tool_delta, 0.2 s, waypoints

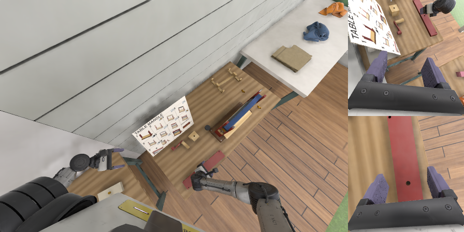R 228 947 -26, 52 76 39, 60 0 -80, 79. L -279 692 31, 81 57 14, 17 0 -98, 70. Base. Camera 1003, 0 93 36, 100 0 0

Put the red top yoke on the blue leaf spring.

R485500513500499500500 L500500500 B500500500
